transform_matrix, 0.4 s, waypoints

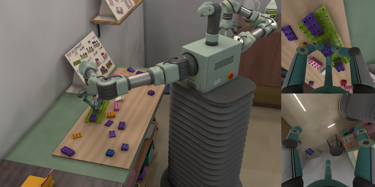R 261 -429 239, 0 0 -100, 37 93 0, 142, tips 0 -82 147, 71 41 147, -71 41 147. L 398 504 59, -5 -5 -100, 73 68 -7, 25, tips 0 17 143, 21 -9 145, -20 -9 145. Base. Camera -963 1225 1056, 68 -52 -52, -62 -78 -3
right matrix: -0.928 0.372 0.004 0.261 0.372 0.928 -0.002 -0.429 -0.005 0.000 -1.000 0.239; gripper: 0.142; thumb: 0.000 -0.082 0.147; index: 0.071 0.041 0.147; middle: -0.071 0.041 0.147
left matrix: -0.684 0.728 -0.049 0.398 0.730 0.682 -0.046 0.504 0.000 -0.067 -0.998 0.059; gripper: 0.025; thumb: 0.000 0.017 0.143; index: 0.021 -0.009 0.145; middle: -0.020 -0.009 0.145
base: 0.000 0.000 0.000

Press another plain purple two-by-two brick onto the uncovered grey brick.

right matrix: -0.928 0.372 0.004 0.261 0.372 0.928 -0.001 -0.429 -0.004 0.000 -1.000 0.239
left matrix: -0.684 0.727 -0.057 0.398 0.730 0.682 -0.050 0.503 0.002 -0.076 -0.997 0.047; gripper: 0.010; thumb: 0.000 0.002 0.135; index: -0.012 0.003 0.124; middle: 0.013 0.003 0.124
